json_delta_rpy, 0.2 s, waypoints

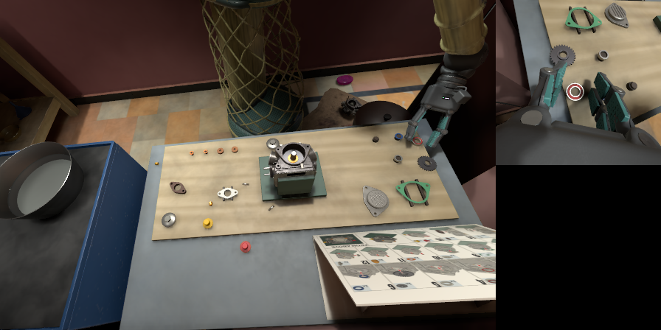R 853 -235 42, 19 -68 -71, -97 -26 0, 49. Camera 785 -843 670, -39 29 -87, 74 67 -10

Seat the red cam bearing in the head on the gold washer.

{"arm": {"position": {"x": 0.2, "y": -0.1, "z": 0.7}, "grip": 0.24}}
